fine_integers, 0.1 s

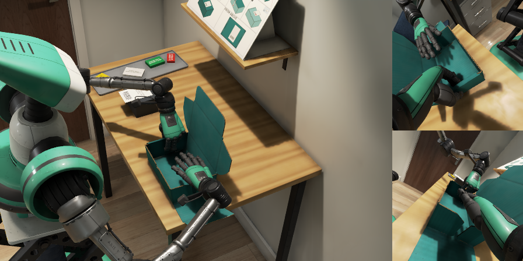R 445 -96 41, -4 42 -91, 8 90 42, 27, tips 53 105 75, 26 140 101, 4 154 102, -17 145 97, -40 123 85. L 462 106 46, 1 20 -98, 2 98 20, 4, tips 15 -38 123, 23 -56 123, 7 -57 122, -10 -43 55, -22 -42 51. Base. Camera -45 -1075 1255, 35 66 -66, 89 -45 2
44512,-9554,4066,-1159,-30126,-6634,2736,5334,10465,7482,2609,14044,10081,418,15359,10212,-1731,14514,9707,-3967,12289,8548,46228,10631,4557,366,31230,3118,359,1511,-3792,12332,2293,-5623,12280,679,-5679,12219,-982,-4314,5485,-2215,-4177,5084,0,0,0

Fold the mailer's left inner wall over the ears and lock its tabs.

44945,-8137,4046,-746,-30816,-4337,2738,5234,10465,7482,2635,14319,9708,478,15321,10181,-1724,14524,9696,-3957,12286,8561,46145,10758,3116,395,31355,3233,0,1975,-6898,10804,2187,-4814,12032,579,-4726,11858,-990,-4297,5534,-2174,-4186,5100,0,-2,-2
